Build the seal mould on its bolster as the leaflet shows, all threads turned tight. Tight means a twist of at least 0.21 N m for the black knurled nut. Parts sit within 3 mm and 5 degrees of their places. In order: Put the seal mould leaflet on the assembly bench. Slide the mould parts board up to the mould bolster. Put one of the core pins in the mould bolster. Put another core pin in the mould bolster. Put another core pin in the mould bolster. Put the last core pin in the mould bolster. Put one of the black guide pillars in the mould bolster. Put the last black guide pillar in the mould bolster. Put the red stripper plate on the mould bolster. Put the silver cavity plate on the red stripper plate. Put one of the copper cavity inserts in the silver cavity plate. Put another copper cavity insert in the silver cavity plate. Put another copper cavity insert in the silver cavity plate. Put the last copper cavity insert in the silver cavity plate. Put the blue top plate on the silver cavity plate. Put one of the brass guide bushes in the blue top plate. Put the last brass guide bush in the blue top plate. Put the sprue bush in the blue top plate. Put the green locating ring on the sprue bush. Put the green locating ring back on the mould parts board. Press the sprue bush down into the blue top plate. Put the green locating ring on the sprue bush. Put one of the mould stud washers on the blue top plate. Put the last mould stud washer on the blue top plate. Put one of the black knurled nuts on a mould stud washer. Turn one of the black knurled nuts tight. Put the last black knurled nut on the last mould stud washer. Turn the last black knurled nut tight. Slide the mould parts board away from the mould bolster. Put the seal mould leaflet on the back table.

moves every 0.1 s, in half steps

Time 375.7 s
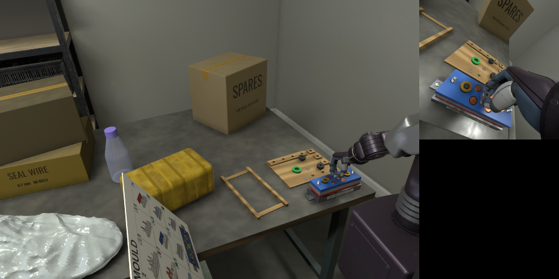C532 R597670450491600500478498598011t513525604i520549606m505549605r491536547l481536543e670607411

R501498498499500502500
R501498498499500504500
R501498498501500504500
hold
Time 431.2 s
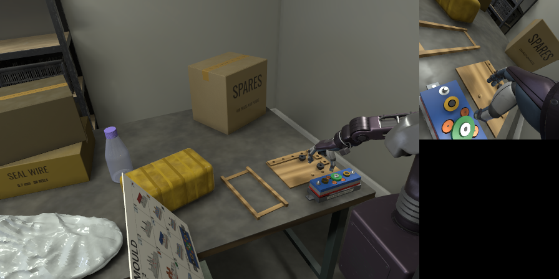C532 R588667462499600502428498569066t513501604i520581606m505579605r492534555l482533550e664608416

R513508538501470498500t500506500i500496500m500495500r500500501l500500501
R513508538499470497500t500504500i500489500m500495500r500500501l500500501
R513508536499470497500t500502500i500491500m500495500
R512508534501470498500t500503500i500497500m500495500
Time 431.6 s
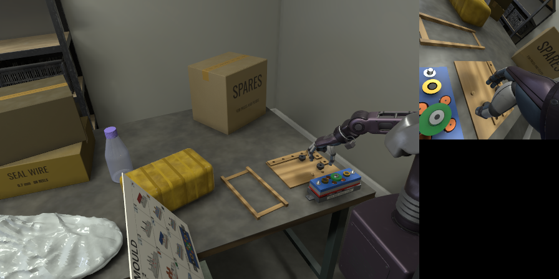C532 R591669470499600501415499553051t513508605i520571606m505572605r492534555l482533550e663613418

R512508534501470498500i500497500m500495500
R511508531500470500500t500503500i500497500m500495500
R508512526500470500500t500504500m500495500
R508518526501474498500i500496500m500496500
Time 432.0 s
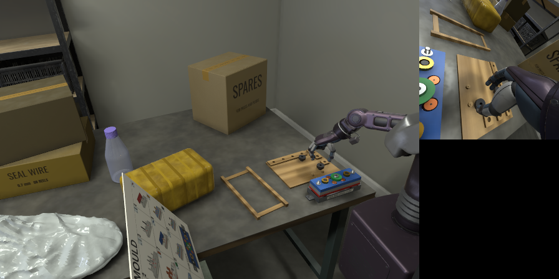C532 R593671476499600500407499536044t513511605i520569606m505566605r492534556l482533550e660619421

R508522526501478498500t500504500i500495500
R506526519t500501500i500499500e482516511
R503526509500496500500t500506499i500497499m500496499r500500499l500500499
R501518503t500501500m500499500r499500500l500500499
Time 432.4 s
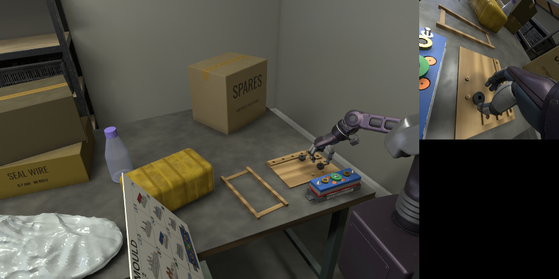C532 R595677481500600500404500527035t513516604i520564605m505562605r492534555l482533550e656623423

R500510500r499500500l500499500
Rm500502500r500500501l500500501
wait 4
Rl500500499
hold
hold
R499510496
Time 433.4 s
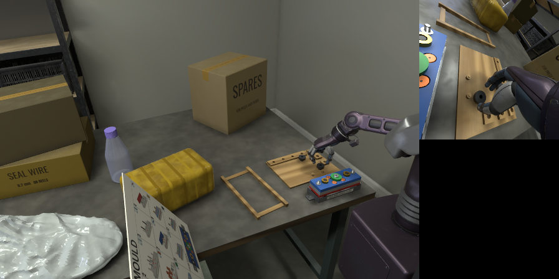C532 R595677481500600500404500527036t512515605i520563605m505564605r492534556l482533550e656624424

R499520496
R499520496
R499514497
R499506497
